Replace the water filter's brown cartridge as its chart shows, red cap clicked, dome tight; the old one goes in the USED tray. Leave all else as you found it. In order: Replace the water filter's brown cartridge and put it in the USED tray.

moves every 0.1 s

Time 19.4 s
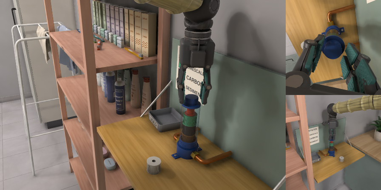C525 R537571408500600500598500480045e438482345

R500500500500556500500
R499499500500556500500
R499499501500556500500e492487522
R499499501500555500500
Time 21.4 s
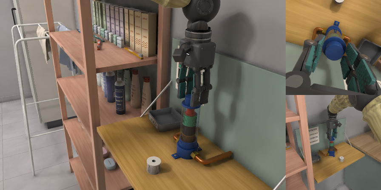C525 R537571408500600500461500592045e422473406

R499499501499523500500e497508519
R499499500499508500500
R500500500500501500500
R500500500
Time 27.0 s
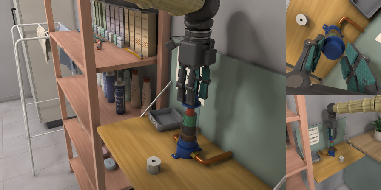C525 R537571409500600500581500559045e441488340

R499499500500556500500
R500499500500556500500
R499499500500556500500
R499499501500555500500e492486517
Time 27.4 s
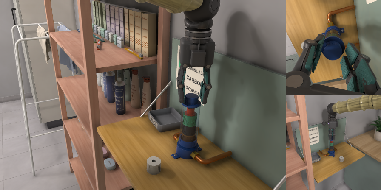C525 R537571408500600500598500480045e438481347

R499498500500555500500
R500499500500556500500
R500500500500556500500e492487523
R499499501500556500500
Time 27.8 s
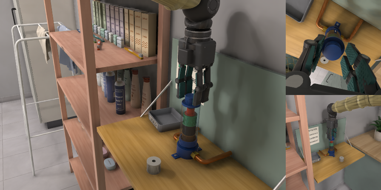C525 R537571408500600500560500420045e434476356

R499499500500556500500
R499499500500555500500
R499499501500555501500e492492528
R499499501500556501500
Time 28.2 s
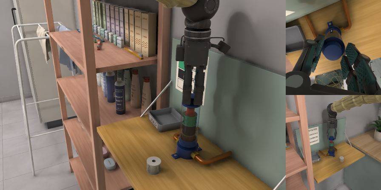C525 R536571408500600500482500402045e430471368

R500500500499556500500
R500500500499555500500e492496530
R499499501500555500500
R500499499500555500500
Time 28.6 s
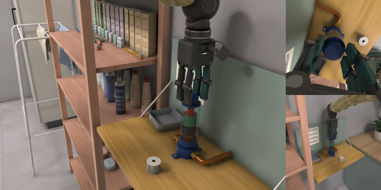C525 R536571408500600500410500457045e427469381

R500500499500555500500
R499500501500556500500
R499499501500556500500
R500499500500556500500e494507530
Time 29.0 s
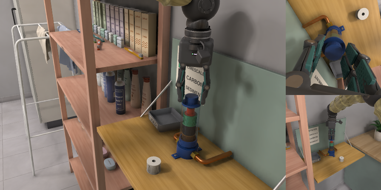C525 R536570408500600500404500527045e424470395

R500500500499555500500
R500500500499554501500
R499500501500549500500
R500499500500540500500
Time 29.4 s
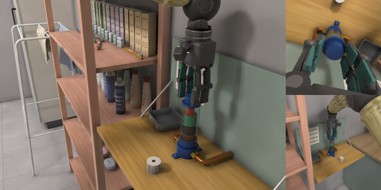C525 R537570408500600500453500589045e422474408

R499499499500524500500
hold
hold
R500499500500500500460
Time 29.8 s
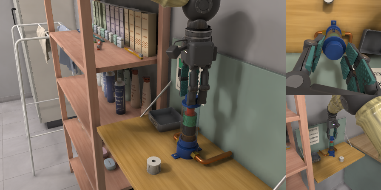C525 R537570408500600500481500598045e421475411

R500500500500500500460
R500500500500500500461
hold
R500500499499498500500
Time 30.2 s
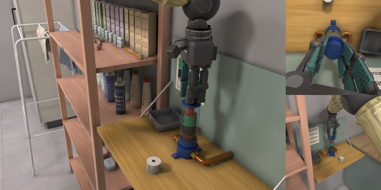C525 R537570408500600500482499598032e422475411

R499500499499486500500
R500500499500471500500
R500500499500457500500e504490476
R500500499500448499500
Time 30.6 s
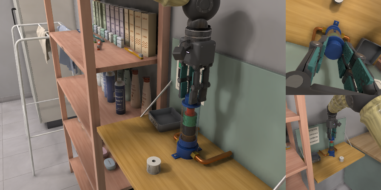C525 R537570409500600500446500584032e422473405

R500499499500444500500
R500499499500444500500
R500499499500444500500e506494464
R500499499501443500500
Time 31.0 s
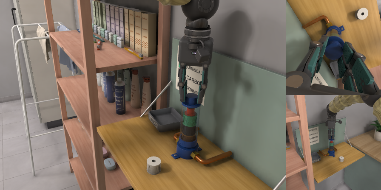C525 R536570409500600499402500518032e425470392

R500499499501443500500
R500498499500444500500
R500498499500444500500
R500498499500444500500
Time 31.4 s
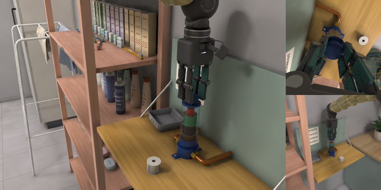C525 R536570409500600500420500440032e427469379

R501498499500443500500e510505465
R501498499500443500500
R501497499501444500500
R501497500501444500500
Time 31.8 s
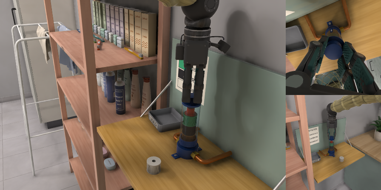C525 R536570408500600500491500400032e431472365

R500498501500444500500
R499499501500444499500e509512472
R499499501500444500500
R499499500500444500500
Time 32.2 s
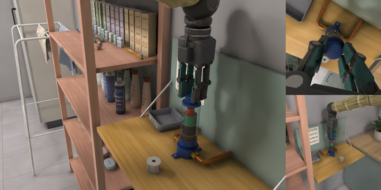C525 R536569408500600500568500426033e435477354

R499499500500444500500
R499499501500445500500e509516477
R499499501500444500500
R500499500500444500500
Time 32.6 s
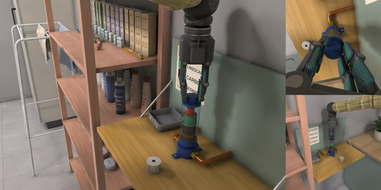C525 R536569408500600500600500501032e438483344

R499499501500445500500
R499499501500445500500
R499499501500444500500e507516485
R499499501500444500500
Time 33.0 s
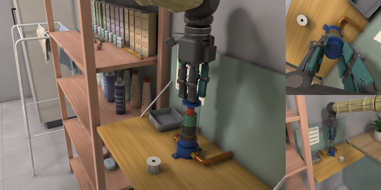C525 R536569409500600500567500574032e441489338

R499499500500445500500
R499499501500447500500
R499498501500453500500e505513491
R500499500500460500500
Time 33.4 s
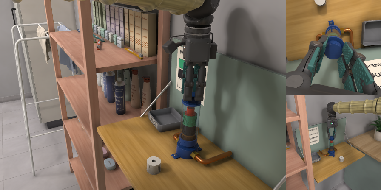C525 R536569409500600500504500600032e444495334

R500500500500474500500
hold
hold
hold
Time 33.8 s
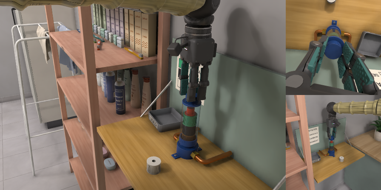C525 R536569409500600500474500596032e444496333

R499491500
R499482500500501500500
R499469501500506500500
R499460501500512500500
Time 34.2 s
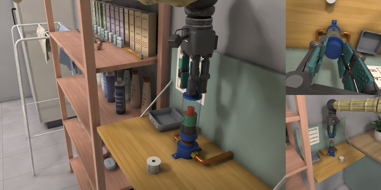C525 R537562409500600500477500597032e443494334

R499456501500518500500e492485507
R499455500500522500500e492484508
R499456500500524500500e491483510
R500459498499524500500e492485510
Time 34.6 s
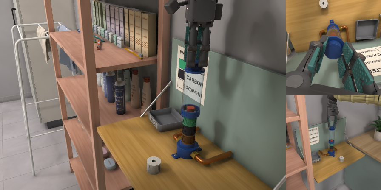C525 R537543408500600501508499600032e439487337

R501470490499524500500e493488504
R504484480500524500500
R508503467500524500500
R510519459500524500500
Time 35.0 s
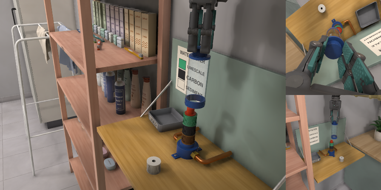C525 R538536400500600500543500590032e437483336

R510532458500524500500
R508539462500523500500
R506545469500523500500
R505549475500524500500e503515482
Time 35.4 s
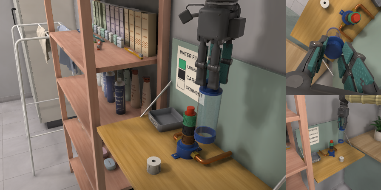C525 R542553384500600500571500570032e437487326

R504551481500524500500e505515487
R503551486500523500500e505513492
R501542492499520500500e505510497
R500531497499516500500
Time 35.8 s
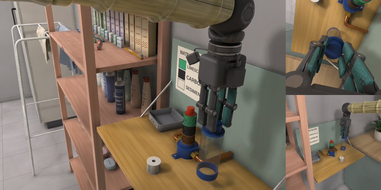C525 R543574377499600500591501542032e439493322

R499520500500508499500
R499512501
R499507500500500500500
R500508500
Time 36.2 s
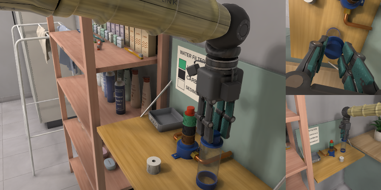C525 R543579377501600500594499535032e440494322

hold
hold
hold
R500505498
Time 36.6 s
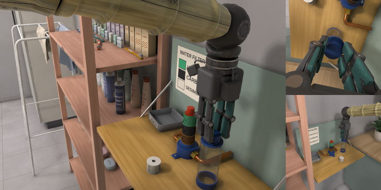C525 R543579377500600500594500535032e440494323

R500502498501500500519
R500501499
R500500500500500500500
R499497501
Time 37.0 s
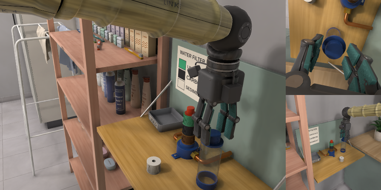C525 R543580377500600500594500535051e440494322

R499496501
R499494500
R499492500500501500485
R499488503500509500500
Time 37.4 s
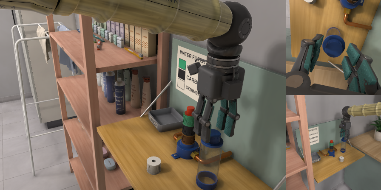C525 R543578377500600500594500535051e439494322

R498485507500519500500
R496486515500529500500
R494490522500535500500e497485520
R492493529500537500500e498485525
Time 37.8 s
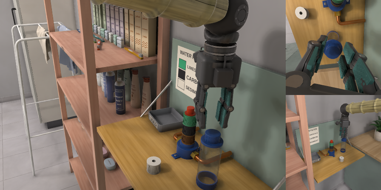C525 R542573382500600500600500496036e438488328

R491494534500538500500e498484530
R491496537500538500500e498484534
R491499538500538500500e498486535
R491502535500538500500
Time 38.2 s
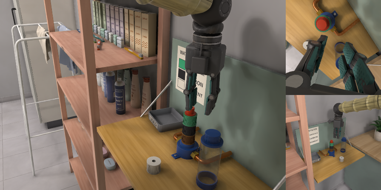C525 R539571395500600500586500449036e437481342

R492504530500537501500
R494507523501532500500
R496510516500524500500
R498512508500514500500
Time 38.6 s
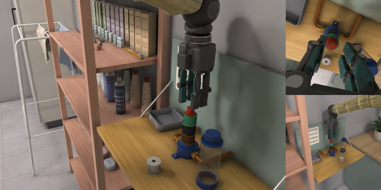C525 R537574408500600500548500412036e436478354

R499513502
R500511500
R500506500
R499502501
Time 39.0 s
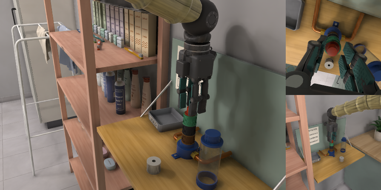C525 R537579408500600500544500410036e437479355

hold
hold
hold
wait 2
R499500501500500500489
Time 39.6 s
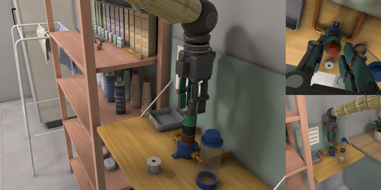C525 R536579408500600500544500410036e437479355

R498501502500500500464
hold
hold
hold
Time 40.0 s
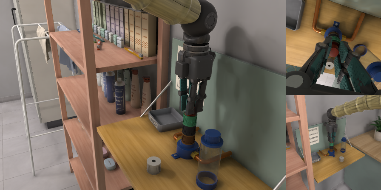C525 R536580408500600500544500410017e437479356

R499498501
R499493501
R499485501
R499476501e496494496
